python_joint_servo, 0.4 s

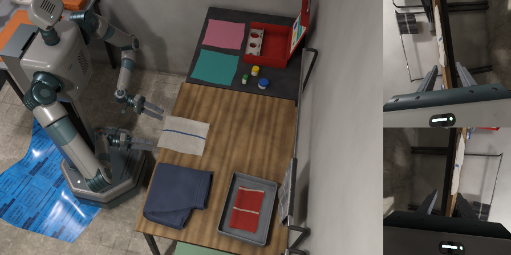R joints 47 30 -129 118 -49 -100 28, 458 -110 787, 95 18 -24, 24 -2 97, 63. L joints 15 37 -87 116 -66 -71 9, 460 94 796, 96 -20 -17, -17 0 -99, 61. Torso joints 759. Base. Camera 920 -982 2436, -14 53 -84, 98 22 -2
right.servo_j([0.819, 0.527, -2.246, 2.063, -0.855, -1.738, 0.496])
right.gripper.move(0.063)
left.servo_j([0.268, 0.646, -1.515, 2.030, -1.147, -1.243, 0.153])
left.gripper.move(0.061)
torso.move(0.759)
base.move(0.000, 0.000, 0.000)

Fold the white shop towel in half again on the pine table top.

right.servo_j([0.700, 0.508, -2.155, 1.836, -1.187, -1.723, 0.467])
right.gripper.move(0.060)
left.servo_j([0.270, 0.569, -1.535, 1.809, -1.458, -1.283, 0.330])
